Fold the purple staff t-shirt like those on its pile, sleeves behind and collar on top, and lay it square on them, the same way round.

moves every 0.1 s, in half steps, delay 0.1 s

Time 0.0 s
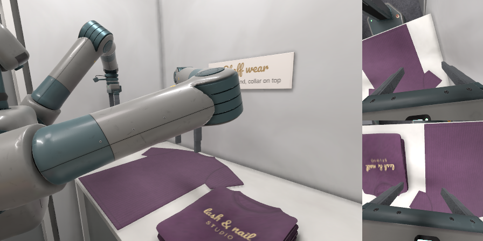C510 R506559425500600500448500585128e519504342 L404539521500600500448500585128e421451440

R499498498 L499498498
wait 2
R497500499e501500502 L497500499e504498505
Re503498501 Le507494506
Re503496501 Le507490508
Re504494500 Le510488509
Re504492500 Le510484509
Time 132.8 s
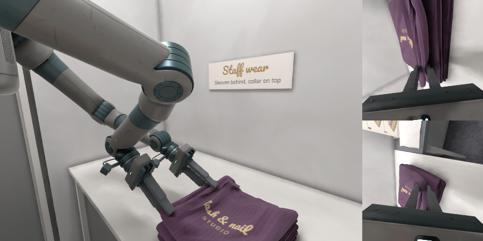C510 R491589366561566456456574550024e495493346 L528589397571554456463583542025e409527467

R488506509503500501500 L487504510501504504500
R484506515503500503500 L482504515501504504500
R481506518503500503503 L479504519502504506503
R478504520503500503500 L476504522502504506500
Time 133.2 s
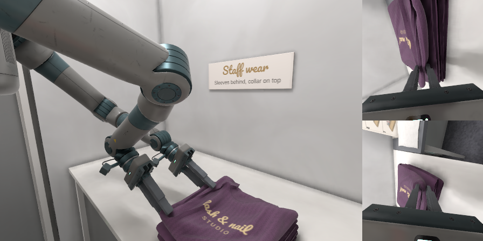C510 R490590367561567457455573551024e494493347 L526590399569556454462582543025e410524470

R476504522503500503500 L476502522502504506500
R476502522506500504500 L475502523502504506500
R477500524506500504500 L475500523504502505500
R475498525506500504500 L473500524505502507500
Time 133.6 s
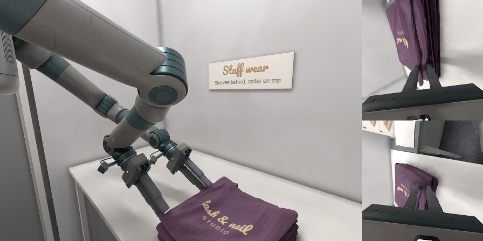C510 R486591371559569458454572552027e492494349 L523591403567558453461581544028e410520474

R473498525506500504503e492506507 L473500524505502507500
R473498525506500504500 L473496525505502507503
R473498525507500506500 L473496525505502507500
R478494521 L478492521506502504500
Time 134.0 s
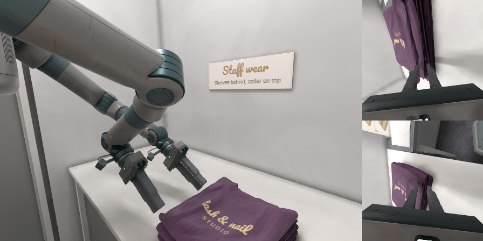C510 R482591376558572460452569555030e491495351 L518591407564561454459578547031e408517478

R484488515507500506503 L486488514506502504503
R489480511507500506500 L491482510507500506500e512472515
R490472508507500508503 L494474513508500510503e519466516
R487464511509502512500 L493466516511502513500
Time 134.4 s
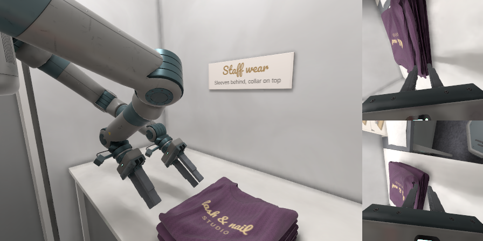C510 R480590379555575463450565557033e491494351 L516590411562565456457575549034e407514481

R488458513512502515504 L495460519513502516503
R488452513513502516500 L498452522515504518500
R494450511513502516500 L502450523516504519500
R499448509511504517500 L507450519517504521500
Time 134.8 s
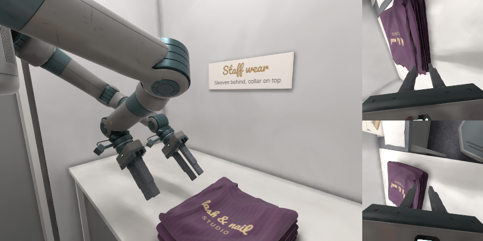C510 R478584382549581467446558561040e495489349 L515584414556572460451568555040e410507485

R505448507509504518504 L512450515515504522505
R511448506507504519500 L520448512513504523500
R517448504507504519500 L523448510511506523500
R523448504507504519500 L526446507511506523500
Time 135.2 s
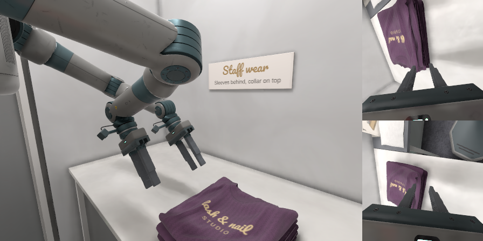C510 R478575383540587471442549565044e501482344 L517576418546581465445557561045e418497486

R531448503507504519504 L532446505511506523504
R537450502507504519500 L537444501512506521500e576442468
R539452502507504517500 L539446500512504521500
R539458500506504515500 L538452498509504518500
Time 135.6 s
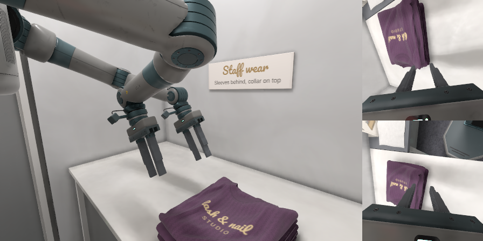C510 R483567384530592474439540568048e507475336 L523568419534589469441546566049e429488483

R536462499505504513500 L533460498508504516500
R529472497504504509500 L527468498507502512500
R521478498503502507500 L518476497506502509500
L509484496
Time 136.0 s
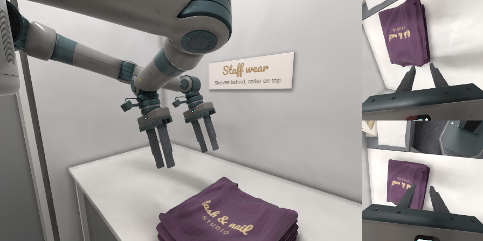C510 R489561384522595476437532571048e511470329 L529561419525593473438536570049e439481477

L504492499
R499498498
hold
hold
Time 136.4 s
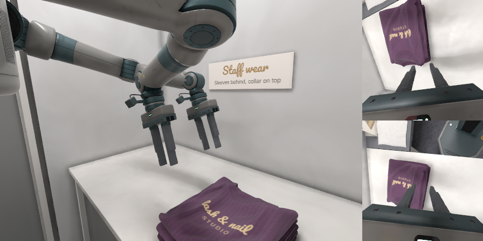C510 R491560384520595477437531571048e511469327 L530559419523594474438534571049e441479476

hold
hold
R499498496
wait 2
R505500491503500501503
R511500485503500501511
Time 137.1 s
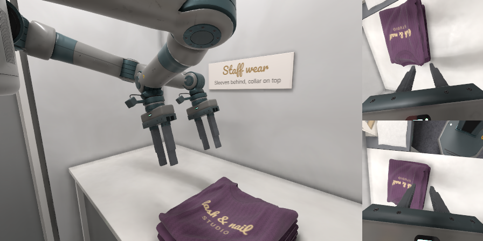C510 R491560384520595477437531571050e511469327 L530559419523594474438534570049e441479476

R523500476505500502500
R533500468506500504511
R544500459509500505500
R555502455511500506513
